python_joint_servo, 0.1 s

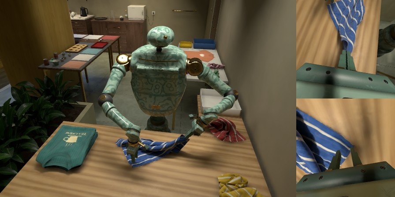R joints 62 16 -83 71 89 -93 4, 490 -85 857, 1 0 -100, 98 -18 1, 31. L joints 8 57 -23 121 103 -81 -35, 341 221 944, 7 -57 -82, -100 1 -9, 2. Torso joints 413. Base. Camera 1337 131 1801, -85 -13 -51, -15 99 0
right.servo_j([1.090, 0.285, -1.446, 1.238, 1.562, -1.628, 0.068])
right.gripper.move(0.031)
left.servo_j([0.143, 0.999, -0.405, 2.105, 1.791, -1.421, -0.619])
left.gripper.move(0.002)
torso.move(0.413)
base.move(0.000, 0.000, 0.000)

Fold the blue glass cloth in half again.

right.servo_j([1.077, 0.285, -1.452, 1.242, 1.547, -1.616, 0.062])
right.gripper.move(0.046)
left.servo_j([0.144, 0.999, -0.405, 2.104, 1.793, -1.422, -0.618])
left.gripper.move(0.000)
